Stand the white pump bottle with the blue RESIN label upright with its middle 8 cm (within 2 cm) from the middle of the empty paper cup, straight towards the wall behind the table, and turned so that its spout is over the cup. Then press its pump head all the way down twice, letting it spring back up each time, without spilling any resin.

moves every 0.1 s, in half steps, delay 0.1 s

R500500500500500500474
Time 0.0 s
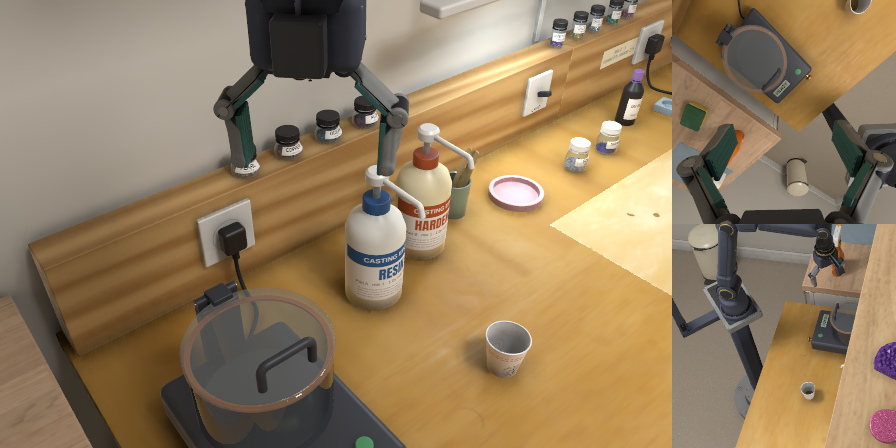C538 R498566352500600500599500489096e552501301

R503504508500498500500
R506510521500494500500
R508520542500488500500
R514530563500482500500
R518538577500478500500
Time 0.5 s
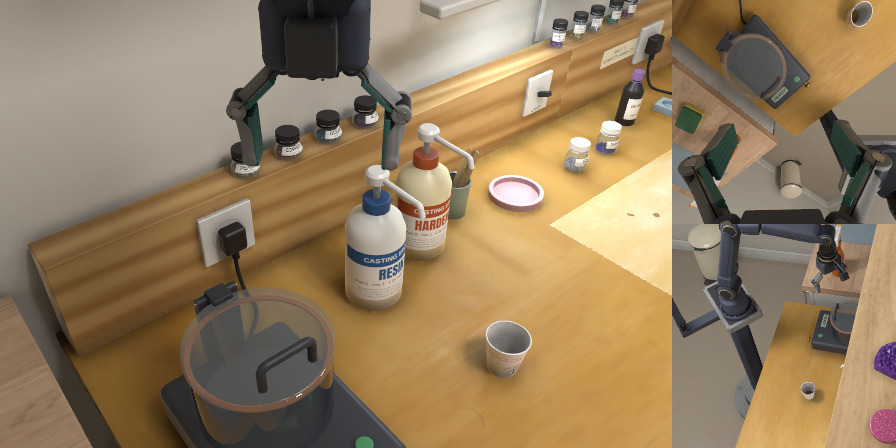C538 R500570361500600500600500498089e549502307

R520542587502474501500
R521544591502472501500
R523542592501472498500
R523540595501472498500
R522538596502472501500
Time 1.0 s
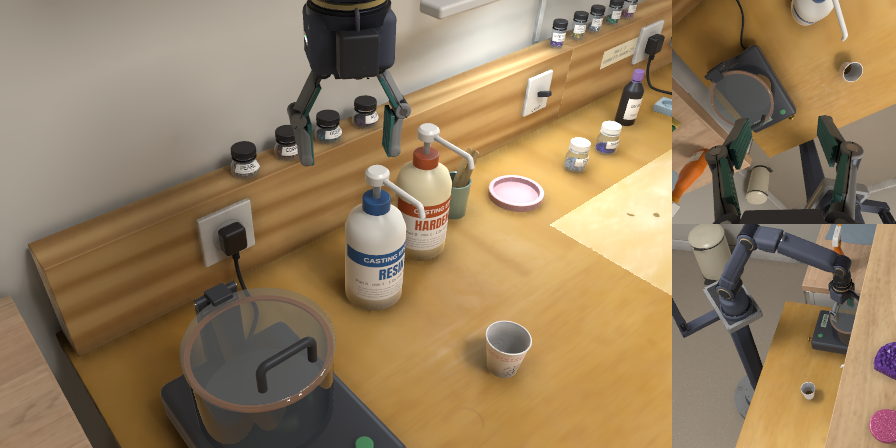C538 R506582387501600499597500524070e544510324

R523534598502472501500
R523532598503472500500
R522536596503472500500
R520542592502472501500
R518552580502474501500
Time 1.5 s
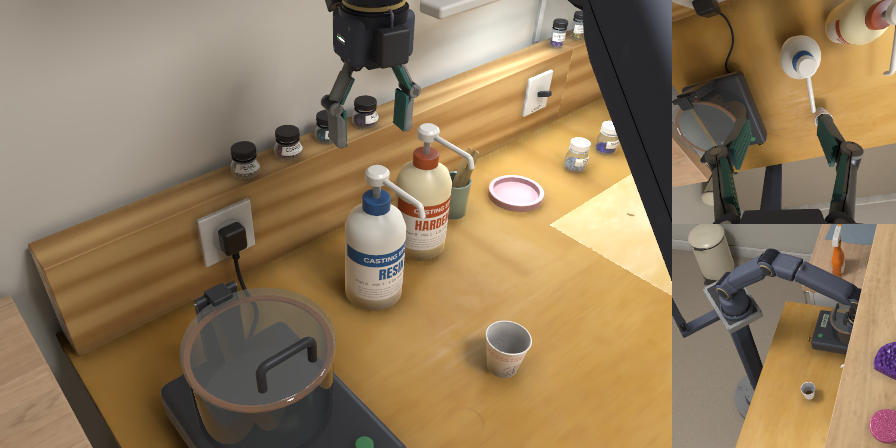C538 R512592413500600499587500549070e542527346

R514564557503476500500
R505562534503482500500
R502546515502488501500
R500526506500492500500
hold
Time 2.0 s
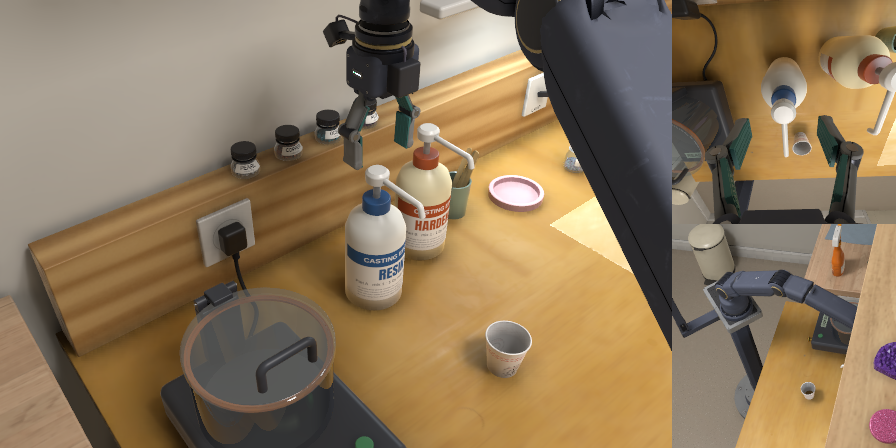C538 R514606422500600499578501562070e542538354

hold
R498500499
R498500499500500500488
R500508500
R500518500
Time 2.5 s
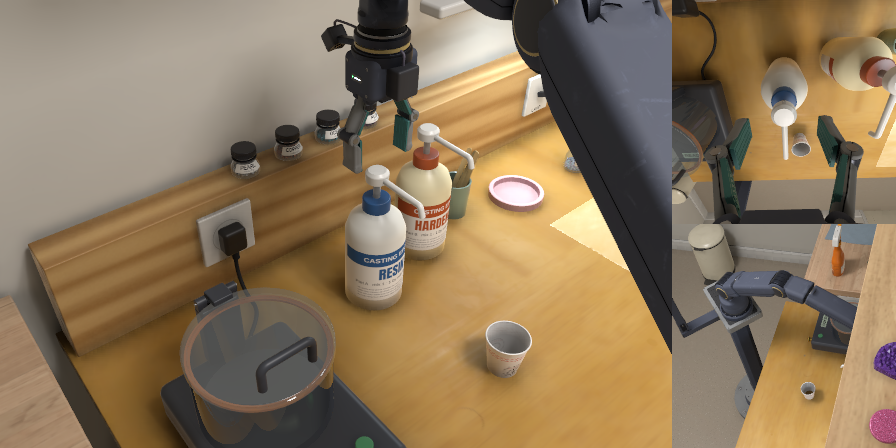C538 R514606422500600499578500562070e542538354

R501536498
R500552497
R500558497
R498552499
R500540500
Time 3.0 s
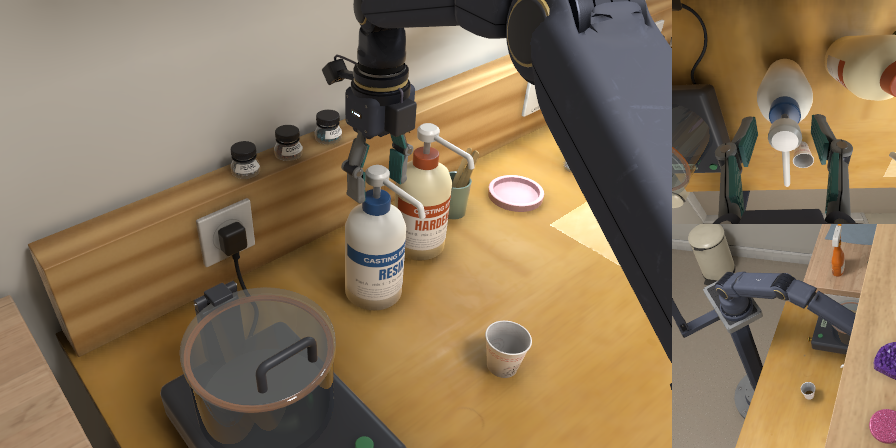C538 R514619421500600499578500562058e542542355

R500532500
R500518500
hold
hold
R500500500502500501460
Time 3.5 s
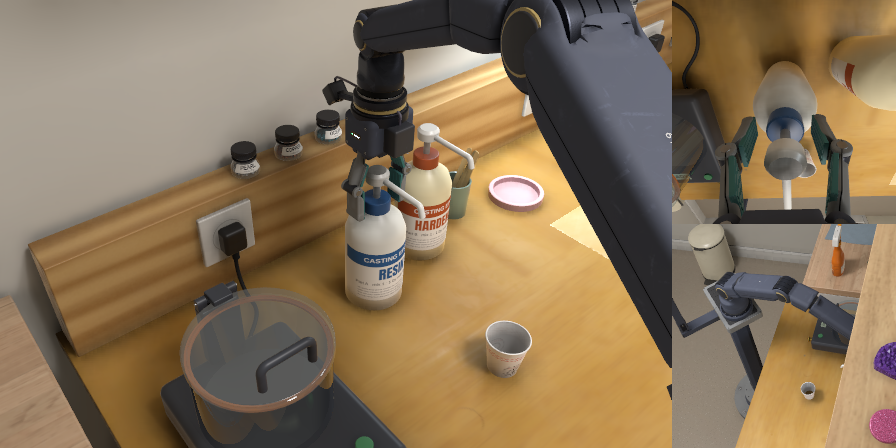C538 R514624421500600499578500562058e541543356

R500500500500500500460
R500500500500500500460
hold
hold
R500500500500500500460
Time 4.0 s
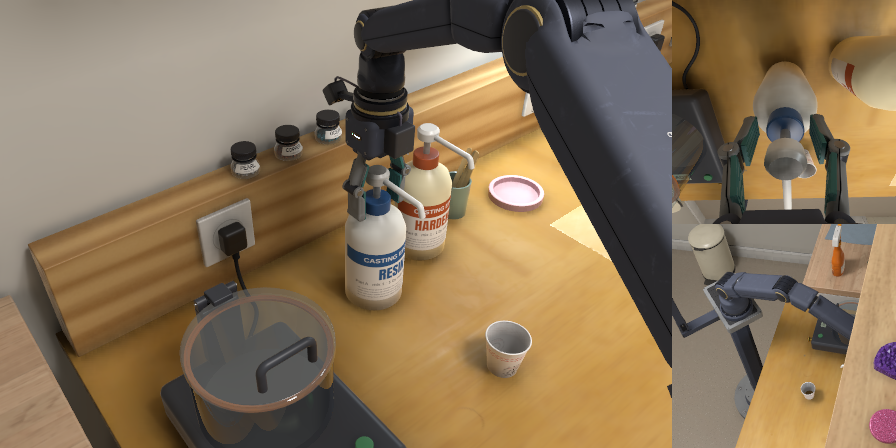C538 R514624421500600500578500562048e541543356

R500500500500500500460
R500500500500500500460
hold
hold
R500496500
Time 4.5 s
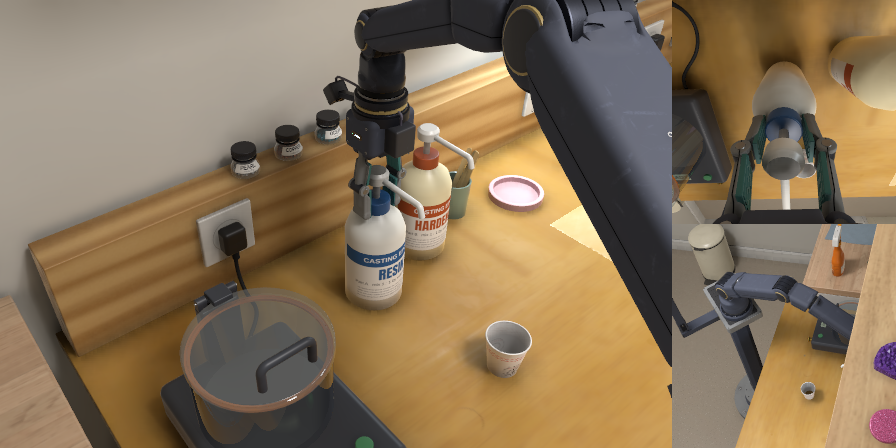C538 R514624421500600500578500562037e542543356

R500484500
R500470500
R499458502
R499456502
R499472502
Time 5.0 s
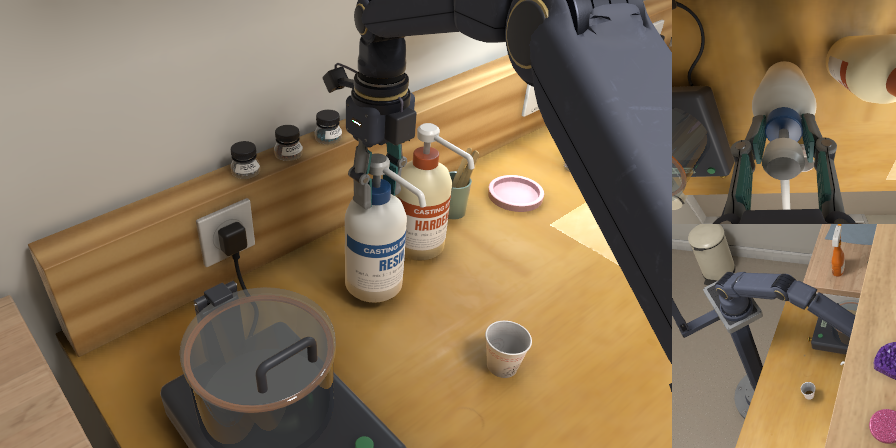C538 R514617421500600499578500562037e542540355

hold
hold
hold
R512494492
R526494483
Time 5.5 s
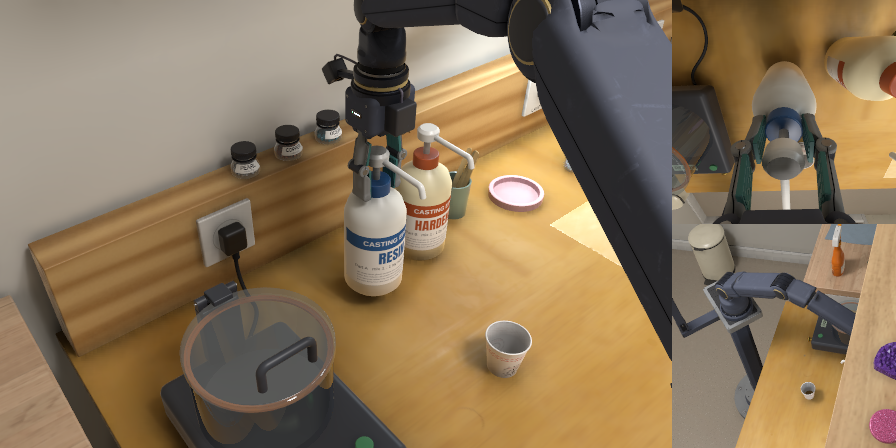C538 R515617421500600500578500562037e542539354

R545494473
R560494462
R573494453
R580494448
R579500450
